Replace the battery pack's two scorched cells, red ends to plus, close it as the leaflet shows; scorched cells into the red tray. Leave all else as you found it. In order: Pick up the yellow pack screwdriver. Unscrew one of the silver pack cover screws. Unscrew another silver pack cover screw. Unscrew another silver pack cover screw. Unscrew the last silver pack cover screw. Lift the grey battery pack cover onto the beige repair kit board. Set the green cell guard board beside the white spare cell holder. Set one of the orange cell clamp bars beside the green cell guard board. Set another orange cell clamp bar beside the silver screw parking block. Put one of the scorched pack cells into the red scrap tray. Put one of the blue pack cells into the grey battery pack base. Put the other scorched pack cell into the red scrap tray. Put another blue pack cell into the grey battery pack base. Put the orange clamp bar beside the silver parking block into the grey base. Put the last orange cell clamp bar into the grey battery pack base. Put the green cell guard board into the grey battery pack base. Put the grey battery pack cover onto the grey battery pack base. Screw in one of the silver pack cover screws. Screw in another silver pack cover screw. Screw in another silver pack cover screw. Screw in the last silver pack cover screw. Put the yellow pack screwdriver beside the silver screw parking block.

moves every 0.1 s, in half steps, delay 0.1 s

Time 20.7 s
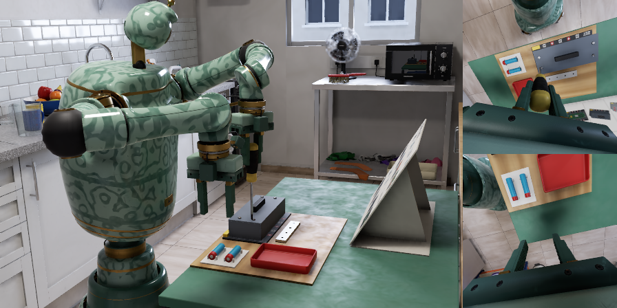C515 R492605519500600500592500461050e426551489 L514594579498600498579503562029e520529653

hold
L505504503
L511508504
L515510505503492497500
L513506505505454495500
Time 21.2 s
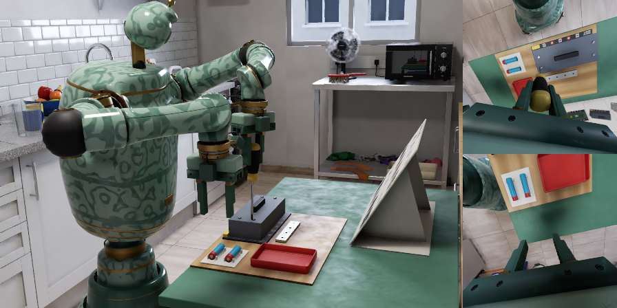C515 R492605519500600500592500461050e426551489 L514594579498600497579504561029e521529653

L509502504507416495500
L507502506509398496500
L505502505509394496500
L505502505509392498500
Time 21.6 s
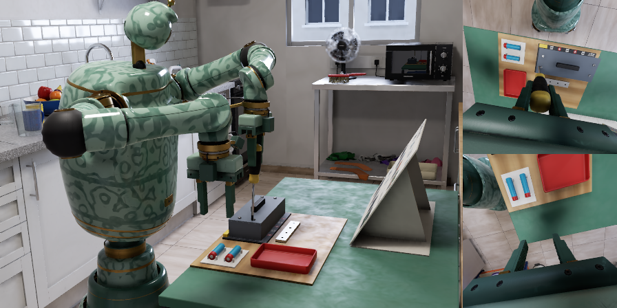C515 R492605519500600500592500461050e426551489 L515594579498600497537503593029e521530653

L503502503509392498500
L502502502508392500500
L502502502506394499500
L501504504506394499500
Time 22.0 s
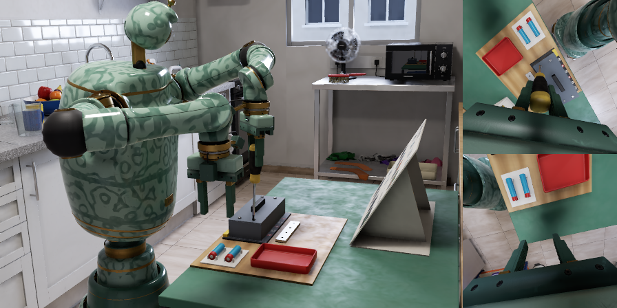C515 R492605519500600500592500461050e426551489 L516594579499600500458500591029e520529652

L502504502506394501500
L502502502504394501500
L502502500504392501500
L502502500504392501500
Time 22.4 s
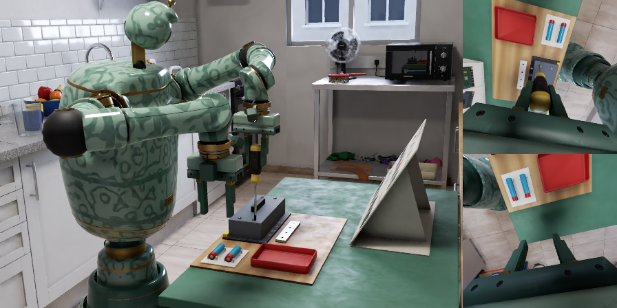C515 R492605519500600500592500461050e426551489 L516594580499600502406498533029e520530651

L500502502504392501500
L500502502504394499500
L502502502504394501500
L500504502504394501500
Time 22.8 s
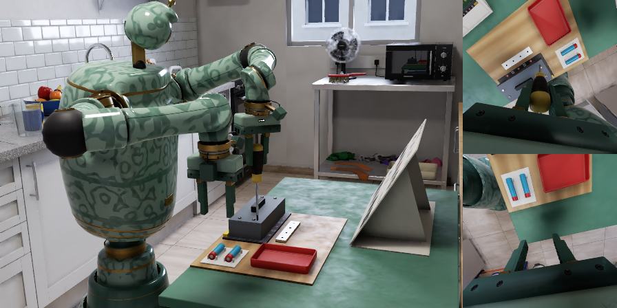C515 R492605519500600500592500461050e426551489 L516594579498600501411499454029e521531651

L500504502504392501500
L500504502506394501500
L500502502505394503500
L500502502503392503500
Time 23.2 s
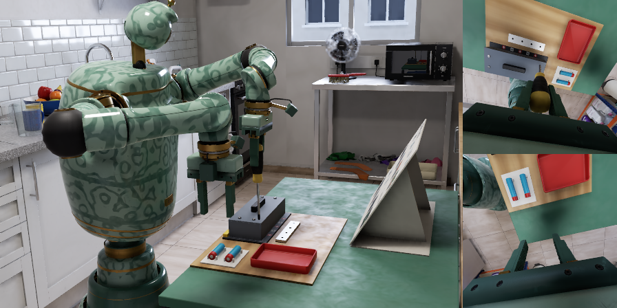C515 R492605519500600500592500461050e426551489 L516594580497600500471499404029e522532652

L499504504503394503500
L497504503503394503500
L498502502505394503500
L498504502505394503500
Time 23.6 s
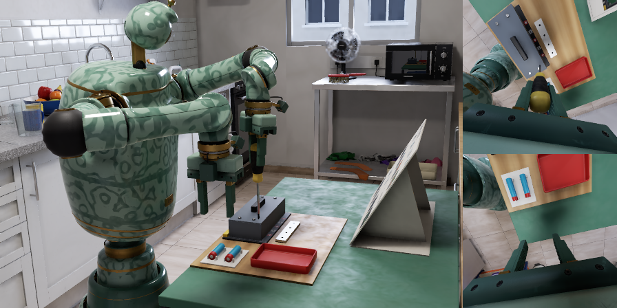C515 R492605519500600500592500461050e426551489 L517594580498600498550500413029e523533654

L498504502503394503500
L497502503503394503500
L498502502503400505500
L498502500502438502500
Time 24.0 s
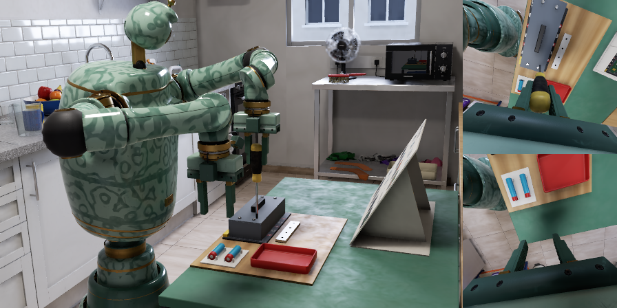C515 R492605519500600500592500461050e426551489 L516594580499600498597500476029e523534654

hold
L496502501500498502500
L498502502500500502500
hold
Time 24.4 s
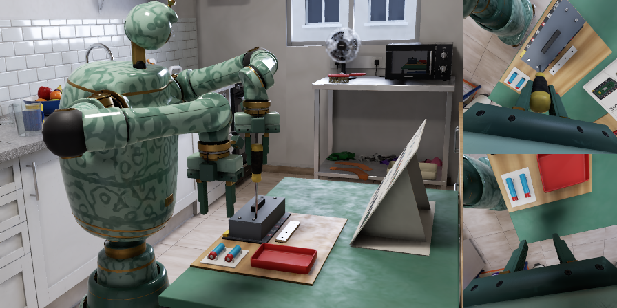C515 R492605519500600500592500461050e426551489 L516594580500600498600500503029e523534654

L498496500
L498492500500508502500
L498492500498548502500
L498494502495592503500
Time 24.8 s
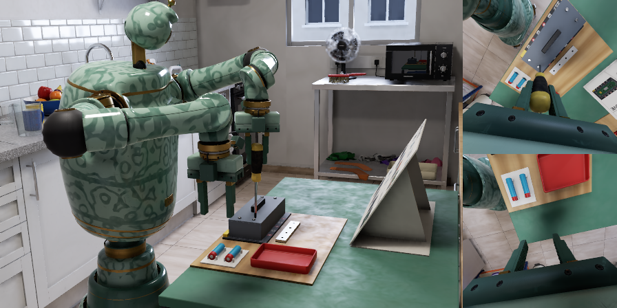C515 R492605519500600500592500461050e426551489 L516594580499600498600501501029e523534654

L500498502495610503500
L500498500495614503500
L498498500495614503500
L498498500495612503500
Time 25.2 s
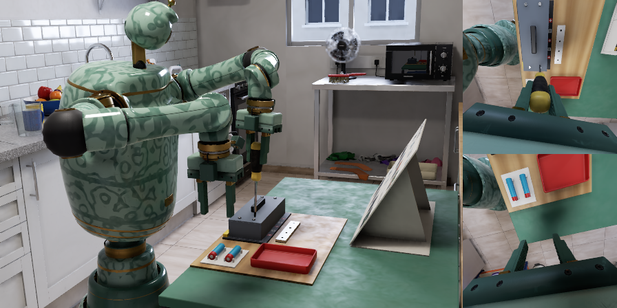C515 R492605519500600500592500461050e426551489 L516593580493600499572504431029e523533653

L500500500495612505500
L500500502495614505500
L500498500493614503500
L500498500493614503500
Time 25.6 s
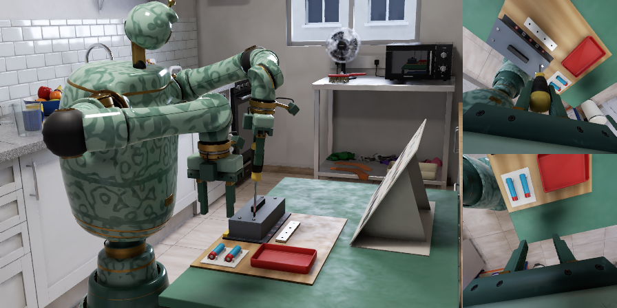C515 R492605519500600500592500461050e426551489 L516593580489599505495504400029e521533650

L498498500495614503500
L498498500495614503500
L498500502495614503500
L500500502495614505500
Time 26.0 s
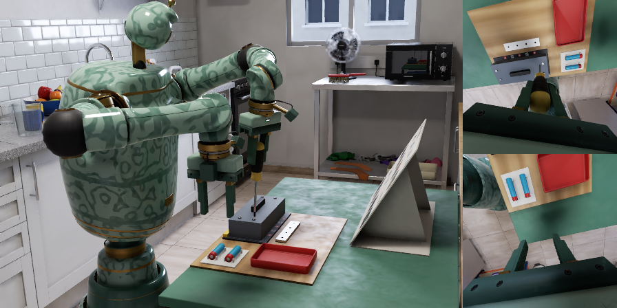C515 R492605519500600500592500461050e426551489 L516593580492599511420500439029e518531647

L500498500495614505500
L498498500495614505500
L498498502495614503500
L500498502493614503500
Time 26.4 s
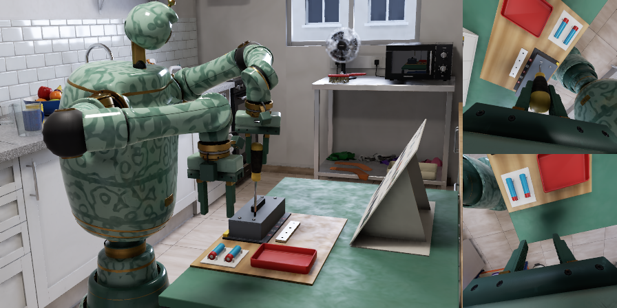C515 R492605519500600500592500461050e426551489 L516593580497599513403494522029e517529645

L500498500495614505500
L498500500495612505500
L498500502495612505500
L500498502495614505500
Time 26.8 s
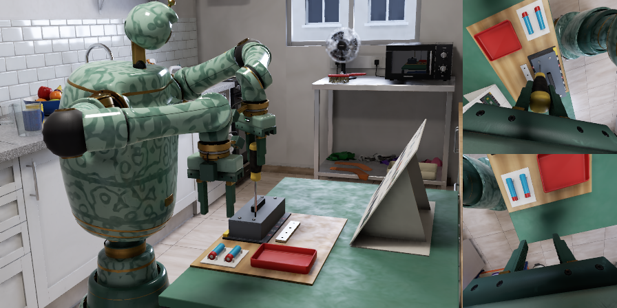C515 R492605519500600500592500461050e426551489 L516593580503599510454493589029e517527647

L500498502495614503500
L498498500495612503500
L498496500495614505500
L500498502495606505500
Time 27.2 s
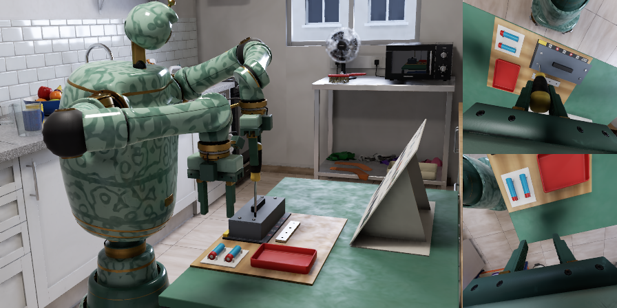C515 R492605519500600500592500461050e426551489 L516593580505600504538495592029e518527650

L500500502498566502500
hold
L498498500
L498498500500500500500
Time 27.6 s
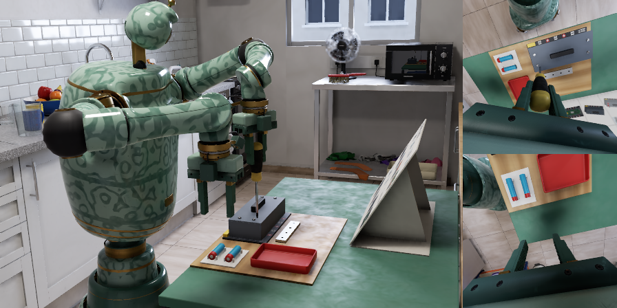C515 R492605519500600500592500461050e426551489 L516593580503600500579498562029e519527652

hold
L500498502
L498498500
L493500494
L486504491
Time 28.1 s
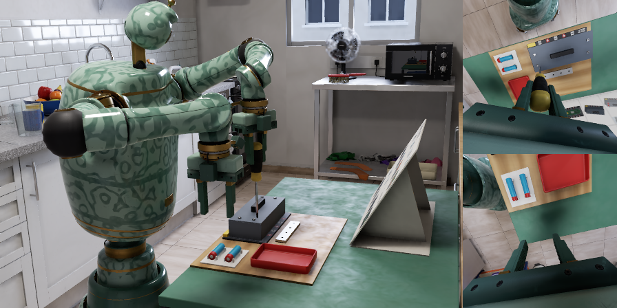C515 R492605519500600500592500461050e426551489 L516593580503600500579498562029e519527652

L489502494
L493500496
hold
hold
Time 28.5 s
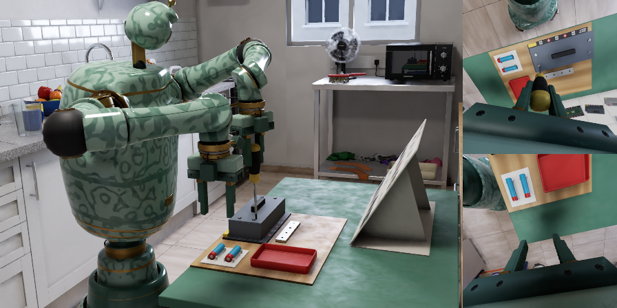C515 R492605519500600500592500461050e426551489 L515594578505600501578496562029e518527650

hold
L491504496
L487506493497494503500
L489504496497456503500
L491504496497416505500
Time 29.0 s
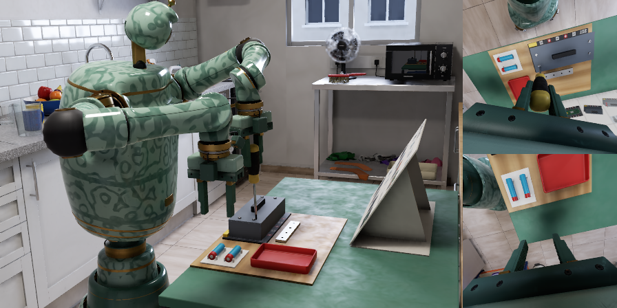C515 R492605519500600500592500461050e426551489 L514594578506600502574494567029e518527649

L493502496495398505500
L493502496495394505500
L493502496495392503500
L495502497495392503500
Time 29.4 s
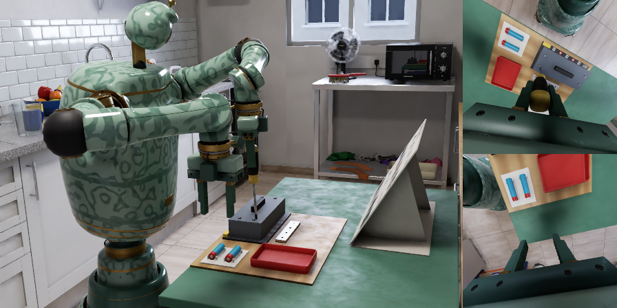C515 R492605519500600500592500461050e426551489 L514594578506600505507495600029e517527647

L497502497495392503500
L496502499497394503500
L494502499498394502500
L494502499498394502500
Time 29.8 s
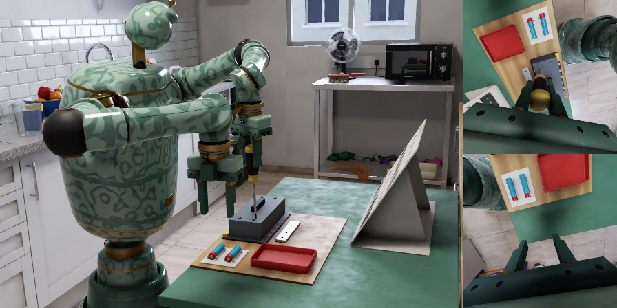C515 R492605519500600500592500461050e426551489 L514594578504600506433498574029e517527646

L496502501500394502500
L496502501499392504500
L496502501499392504500
L496504501500392502500
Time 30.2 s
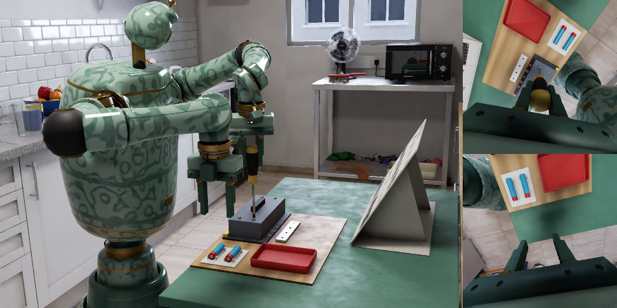C515 R492605519500600500592500461050e426551489 L514594577502600506400502502029e517528646

L494502501500392502500
L492502500499392504500
L492504500499392506500
L492504500499394506500
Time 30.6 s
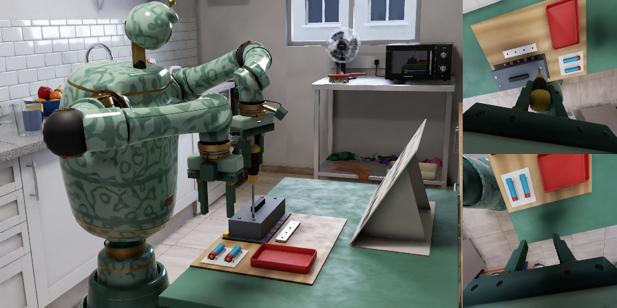C515 R492605519500600500592500461050e426551489 L514594578501600506430505429029e518529647

L498502502500394502500
L498502502500392500500
L498502500500392500500
L500502500500392500500
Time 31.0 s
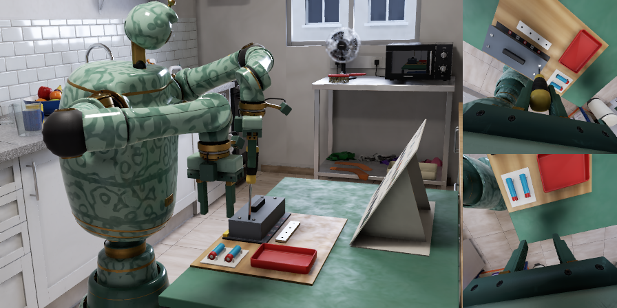C515 R492605519500600500592500461050e426551489 L513594578498600503503503400029e519531648

L500502500500394500500
L500504500500394500500
L498504500500392498500
L500502500500392498500
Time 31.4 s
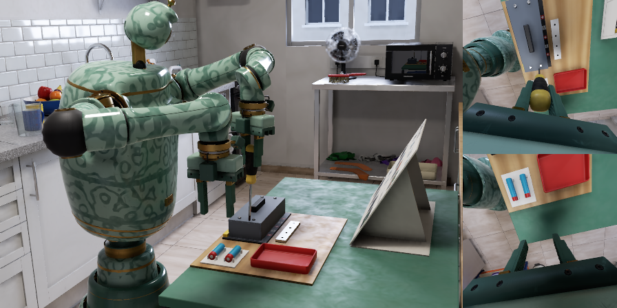C515 R492605519500600500592500461050e426551489 L513594578498600501574502433029e520532650

L500502500498394498500
L502502500500400498500
L500502500500438500500
L500504500500478500500
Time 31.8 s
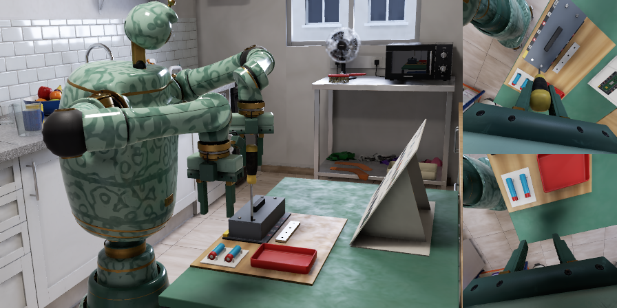C515 R492605519500600500592500461050e426551489 L513594577500600500600500501029e521532650

hold
hold
L500498502
L500492502500508498500
L500492500498548498500
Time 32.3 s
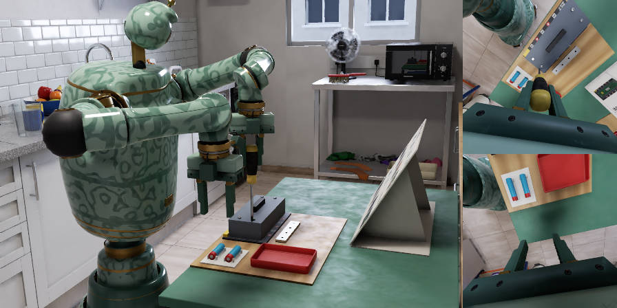C515 R492605519500600500592500461050e426551489 L513594578500600500600500505029e521533650

L500494500498592498500
L500498500499610496500
L500498500497612495500
L500498500497614495500
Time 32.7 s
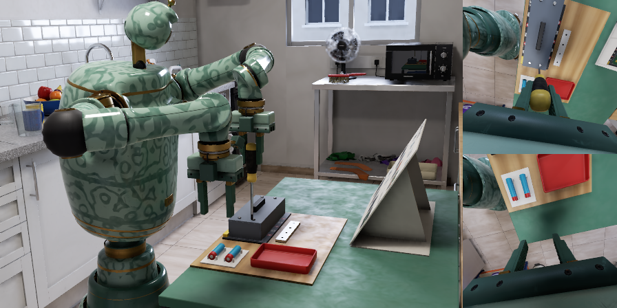C515 R492605519500600500592500461050e426551489 L513593577501600499586499450029e520531650

L500498500499614496500
L500498500499614496500
L498498500497614495500
L498498500497614495500
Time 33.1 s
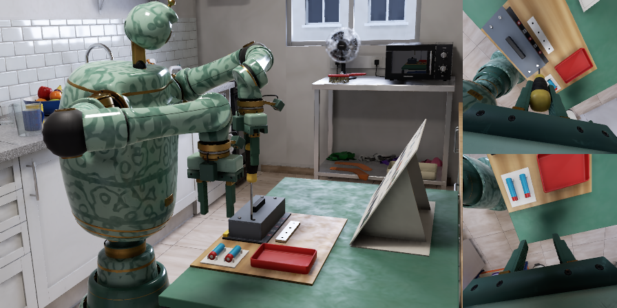C515 R492605519500600500592500461050e426551489 L513593577501600498517498402029e520530651

L500498500497612495500
L500498500499614496500
L498500500499614496500
L498500500499614496500
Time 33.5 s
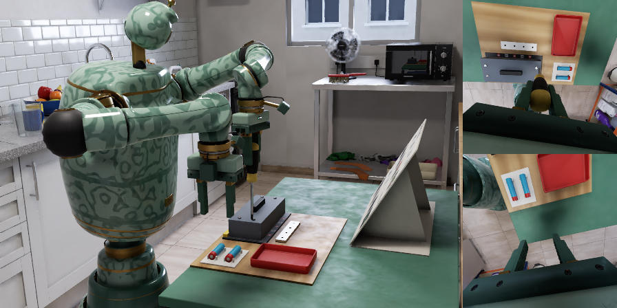C515 R492605519500600500592500461050e426551489 L514593577501600497436498423029e520529651

L498498502497614495500
L498498502497614497500
L498498500498614498500
L498500500499614496500
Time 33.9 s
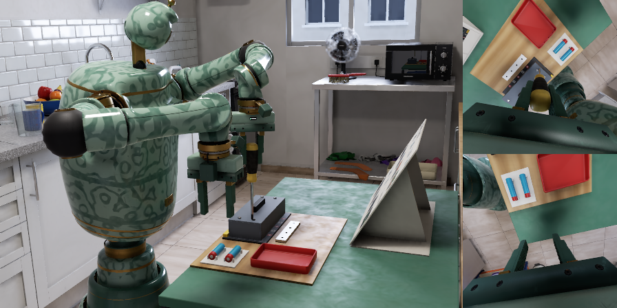C515 R492605519500600500592500461050e426551489 L513593577499600496400499500029e520529652

L498498502499614496500
L498498502499614496500
L500498502497614495500
L498500502497614495500
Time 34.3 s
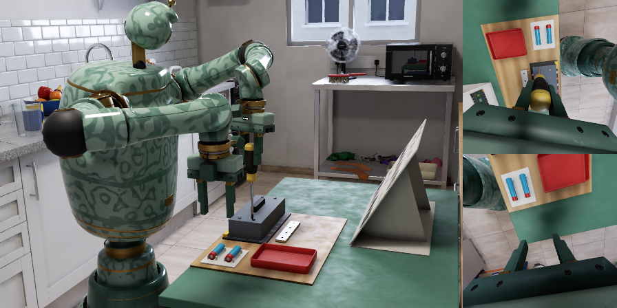C515 R492605519500600500592500461050e426551489 L513593577498600498435500576029e519528651

L498498502499616496500
L500498502499616496500
L500498502499614496500
L500498502499614496500
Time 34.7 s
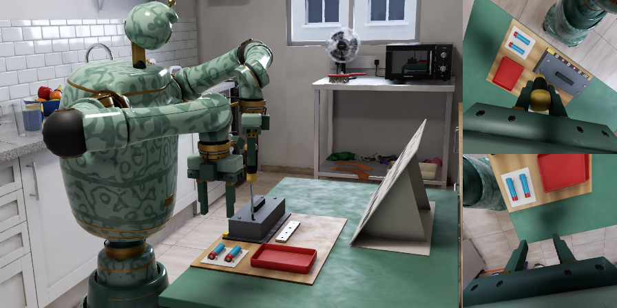C515 R492605519500600500592500461050e426551489 L513593577499600499518501598029e519528650

L500498502499606496500
L500500500498566498500
hold
hold
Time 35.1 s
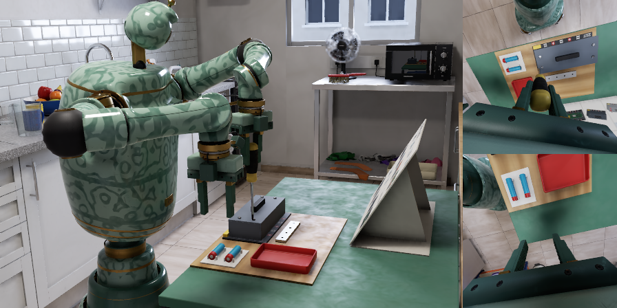C515 R492605519500600500592500461050e426551489 L513593577500600500578500563029e519527650

L498498502500500500500
L499498504
L503500513
L506502520
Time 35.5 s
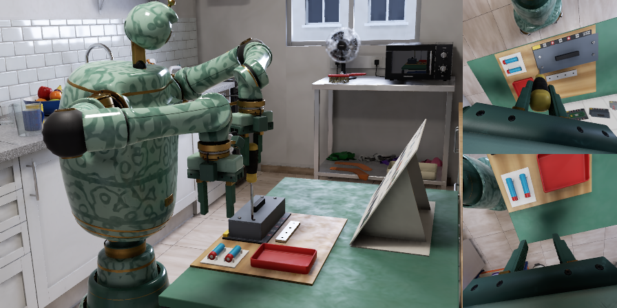C515 R492605519500600500592500461050e426551489 L513593578500600500579500562029e519527650

L505502515
hold
hold
hold
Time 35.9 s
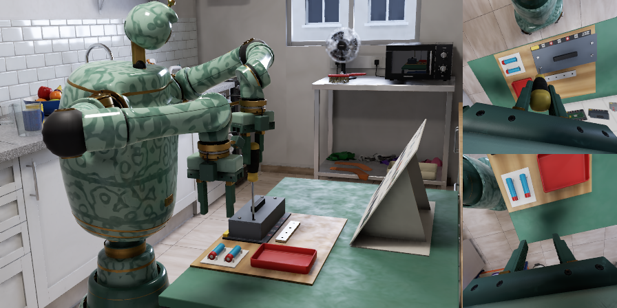C515 R492605519500600500592500461050e426551489 L514593580499600498579502562029e520528653

L503502507
L506506511
L508506512504476499500
L506506510508434500500
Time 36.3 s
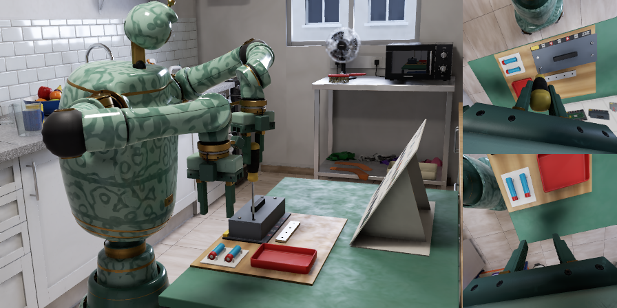C515 R492605519500600500592500461050e426551489 L514593580498600497579503562029e521528654

L503504505510404500500
L503504505510394500500
L503504507510392500500
L501504506510394502500
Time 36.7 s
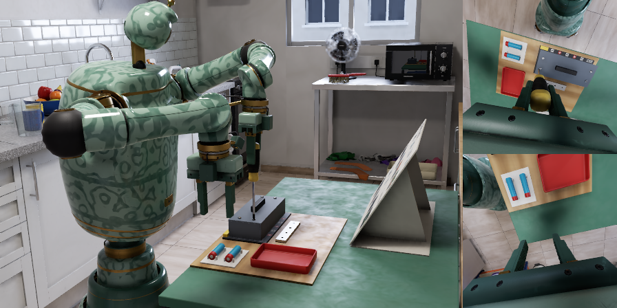C515 R492605519500600500592500461050e426551489 L515593580498600496528504596029e521528655

L497500503505394505500
L498500502503394505500
L500502500501394504500
L500502500501396504500
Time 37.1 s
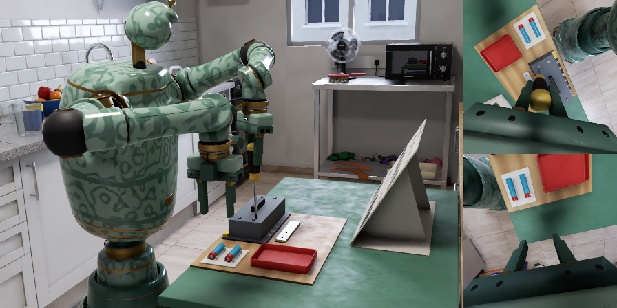C515 R492605519500600500592500462050e426551489 L515594581498600498449501586029e521528655

L500502500503396505500
L500504500503394505500
L500504500503394505500
L498502502501396504500
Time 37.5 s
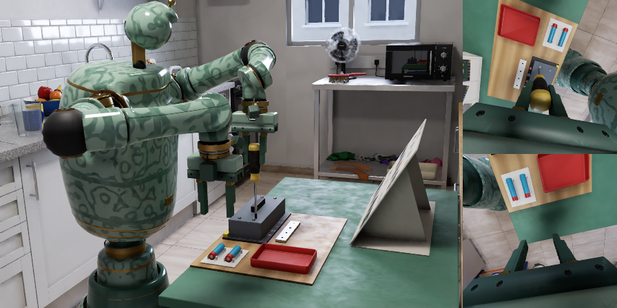C515 R492605519500600500592500461050e426551489 L515594581499600497403500523029e522529655

L498502502501396504500
L500502502503396505500
L500502502503394505500
L500502502501394504500
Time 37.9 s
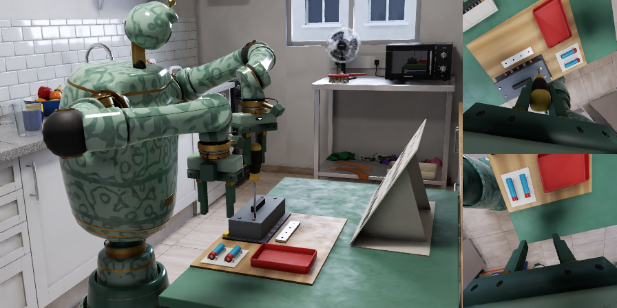C515 R492605519500600500592500461050e426551489 L515594581501600496416498447029e522529655

L498504502501394504500
L498502502501394506500
L498502502501396506500
L500502502501396506500
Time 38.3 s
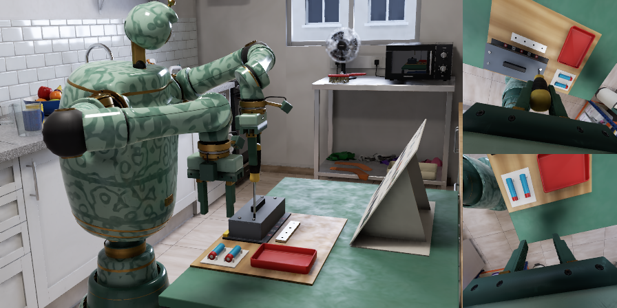C515 R492605519500600500592500461050e426551489 L515594581502600497481497402029e522529655

L498502500501394504500
L498502500501394504500
L498502500501396504500
L500502500499396504500
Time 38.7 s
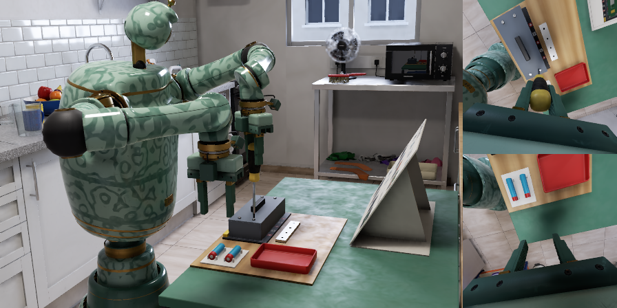C515 R492605519500600500592500461050e426551489 L515594582502600499557498418029e522530654

L500502498499394504500
L500502498499394504500
L499502496498420502500
L501502496496462499500
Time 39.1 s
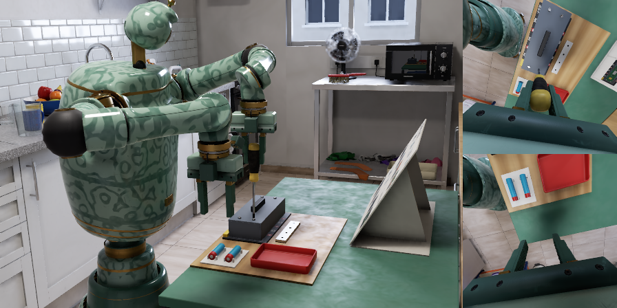C515 R492605519500600500592500461050e426551489 L515594582501600501599500484029e522532654

L502502498496490499500
L502502498
hold
L501498496
